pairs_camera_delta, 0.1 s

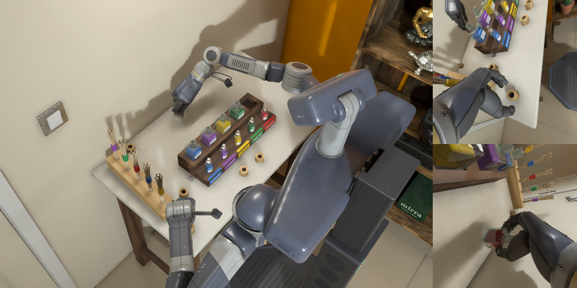R -137 -149 1736, -47 35 81, -40 74 -55, 39, tips 16 19 124, 24 73 125, 6 73 125, -10 40 59, -21 40 54. L -88 254 1469, -2 71 71, -1 71 -71, 55, tips 15 -12 125, 24 -82 126, 6 -82 125, -10 -40 66, -22 -39 59. Base. Camera 1382, 1 -60 -80

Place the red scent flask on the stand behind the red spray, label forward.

R: position x=+35 y=-25 z=-10 rotation rx=-0.4 ry=+8.2 rz=+11.8 grip=-15 thumb thumb_x=+0 thumb_y=+15 thumb_z=-3 index index_x=-1 index_y=-8 index_z=-2 middle middle_x=+0 middle_y=-7 middle_z=-2 ring ring_x=+0 ring_y=+1 ring_z=-2 little little_x=+0 little_y=+0 little_z=-1 | L: position x=+1 y=+0 z=+0 grip=+1 thumb thumb_x=+0 thumb_y=+0 thumb_z=+0 index index_x=+0 index_y=+0 index_z=+0 middle middle_x=+0 middle_y=+1 middle_z=+0 ring ring_x=+0 ring_y=+0 ring_z=-1 little little_x=+0 little_y=+0 little_z=+0 | base forward=+0 left=+0 turn_left=+0.0
